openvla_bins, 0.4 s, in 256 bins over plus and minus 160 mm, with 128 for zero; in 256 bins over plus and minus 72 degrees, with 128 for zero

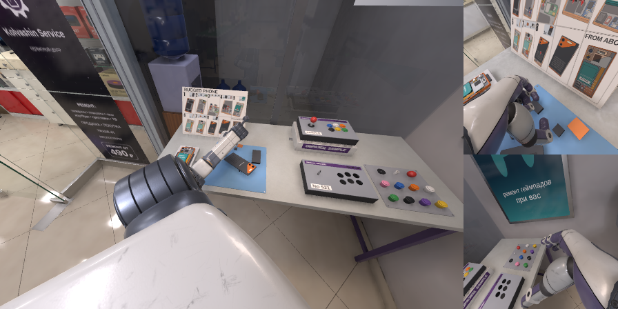R 475 130 228, 18 -18 97, 98 8 -17, 96, tips 15 -12 123, 21 106 124, 4 106 125, -13 107 122, -28 104 102. L -11 -71 933, 19 44 88, 84 39 -38, 21, tips 17 -22 107, 17 -72 108, 7 -44 74, -10 -40 67, -21 -39 60. Base. Head 57 46. Camera 671, 0 -69 -72

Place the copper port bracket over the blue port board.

128 128 128 128 128 128 255 128 128 128 128 128 128 128 128 128 128 128 128 128 128 128 176 133 147 128 109 109 57 128 128 128 128 128 128 128 128 128 128 128 128 128 128 128 128 128 128 128 128
